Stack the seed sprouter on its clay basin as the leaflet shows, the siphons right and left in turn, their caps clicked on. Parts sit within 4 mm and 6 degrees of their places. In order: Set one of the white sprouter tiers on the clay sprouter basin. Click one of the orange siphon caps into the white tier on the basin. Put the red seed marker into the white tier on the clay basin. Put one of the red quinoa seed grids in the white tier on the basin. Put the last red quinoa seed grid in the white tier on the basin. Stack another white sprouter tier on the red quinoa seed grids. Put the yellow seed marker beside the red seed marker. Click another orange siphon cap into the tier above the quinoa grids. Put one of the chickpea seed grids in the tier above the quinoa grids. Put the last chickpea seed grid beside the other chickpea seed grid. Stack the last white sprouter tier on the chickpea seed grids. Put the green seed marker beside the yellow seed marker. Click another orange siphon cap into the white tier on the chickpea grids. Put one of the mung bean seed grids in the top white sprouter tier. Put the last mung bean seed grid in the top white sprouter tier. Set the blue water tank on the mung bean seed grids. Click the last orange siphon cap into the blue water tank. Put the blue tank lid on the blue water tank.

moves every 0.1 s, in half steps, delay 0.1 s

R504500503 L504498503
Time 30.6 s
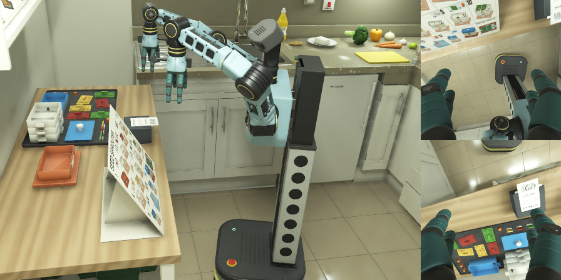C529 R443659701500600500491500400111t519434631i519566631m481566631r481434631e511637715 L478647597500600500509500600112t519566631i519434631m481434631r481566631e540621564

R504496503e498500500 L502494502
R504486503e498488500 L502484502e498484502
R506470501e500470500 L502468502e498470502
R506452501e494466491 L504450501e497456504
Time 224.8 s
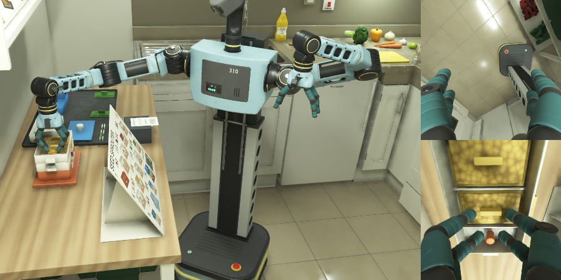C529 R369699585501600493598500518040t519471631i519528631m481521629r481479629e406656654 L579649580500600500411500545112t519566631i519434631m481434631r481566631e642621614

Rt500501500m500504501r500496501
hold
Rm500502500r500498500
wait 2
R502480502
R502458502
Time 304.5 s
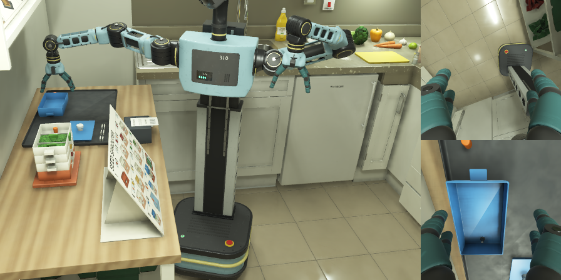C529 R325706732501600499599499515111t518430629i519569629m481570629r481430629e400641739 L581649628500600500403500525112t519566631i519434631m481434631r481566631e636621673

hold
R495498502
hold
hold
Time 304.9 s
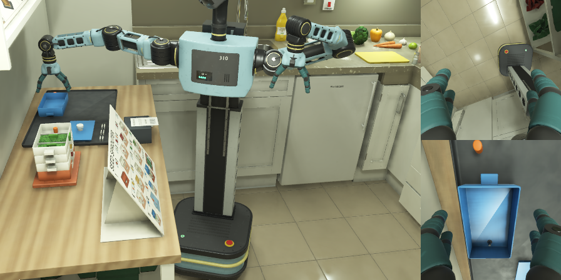C529 R321707733501600500599500515111t518430629i519569629m481570629r481430629e397642734 L581649628500600500403500525112t519566631i519434631m481434631r481566631e636621673

hold
R500512500
R499526502
R499538504502502501500
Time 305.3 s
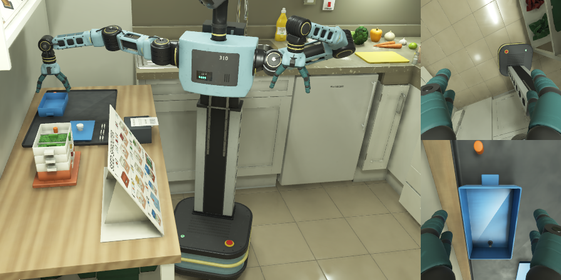C529 R321708733500600500599500515111t518430629i519569629m481570629r481430629e397642734 L581649628500600500403500525112t519566631i519434631m481434631r481566631e636621673

R499542504
R499540502
R500536500
R502534501499500502500
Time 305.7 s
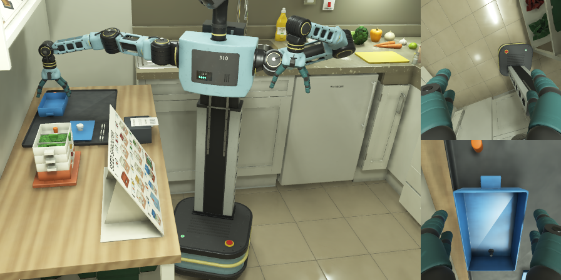C529 R321714734500600501599500515111t518430629i519569629m481570629r481430629e396645733 L581649628500600500403500525112t519566631i519434631m481434631r481566631e636621673

R502530501
R502520501
hold
hold
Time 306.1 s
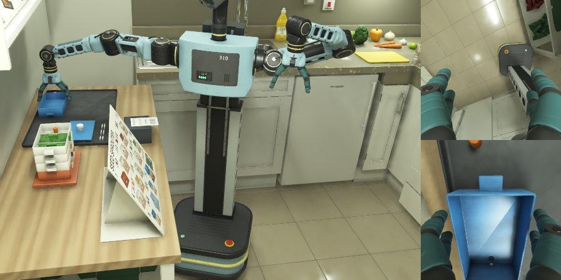C529 R321719734500600500599500515111t518430629i519569629m481570629r481430629e396647732 L581649628500600500403500525112t519566631i519434631m481434631r481566631e636621673

Rt500505502i500494502m500494502r500506502
Rt500511502m500489502
Rt500510502
Ri500494501r500507501
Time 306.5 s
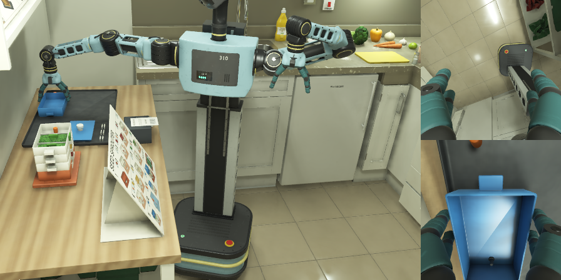C529 R320719734499600500599500515111t518437630i519565631m481564631r481435631e395647732 L581649628500600500403500525112t519566631i519434631m481434631r481566631e636621673

Rt500500501i500499500m500500501
Rt500505502i500495502m500493503r500504502
Rt500513503i500484504m500481504r500513504
Rt500520503i500473505m500469504r500524505
Rt500521502i500470504m500467503r500528504
Rt500521503r500528504
Rm500469503
Rt500519503i500473504m500470503r500526504
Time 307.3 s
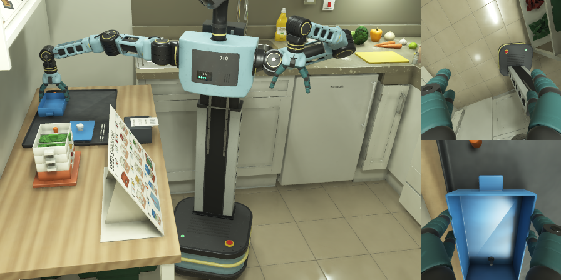C529 R320719734500600500599500515106t519440631i519562631m481562631r481438632e395647732 L581649628500600500403500525112t519566631i519434631m481434631r481566631e636621673

hold
Rt500518503i500475504m500472503r500524504
Rm500473503
R502496501t500517503i500476504r500523504
R502480501m500474504r500522504
R503458499i500477505
R505430491
R511412474e513464524
R523408436e518460528
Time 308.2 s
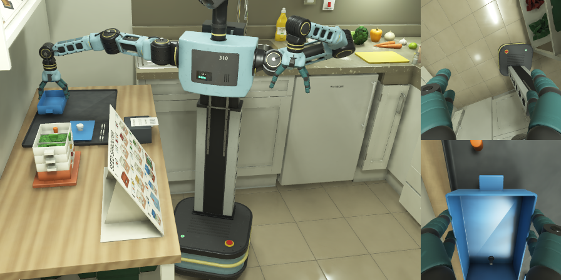C529 R320714733499600501599500515107t519440631i519563631m481562631r481438632e396645733 L581649628500600500403500525112t519566631i519434631m481434631r481566631e636621673

R536416396i500475505m500473504e518462526
R547426364e518468521
R554432345498498499500
R557434336t500518503i500474504m500472503r500523504
